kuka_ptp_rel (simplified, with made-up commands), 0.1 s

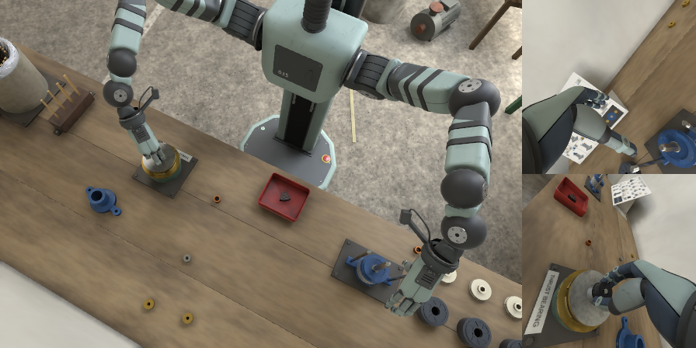R joints 143 47 29 99 24 -34 -85, 519 -241 111, 0 0 -100, 53 85 1, 23, tips 14 21 105, 21 55 106, 5 58 106, -8 36 47. L joints 152 43 24 68 50 -33 -64, 566 449 244, -1 1 -100, -100 0 1, 81, tips 13 10 103, 18 -89 104, 3 -89 105, -11 -90 102. Torso joints 656. Base. Camera 765 198 994, -35 -16 -92, -47 88 3

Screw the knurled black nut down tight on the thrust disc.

R: GRIP(8.1)
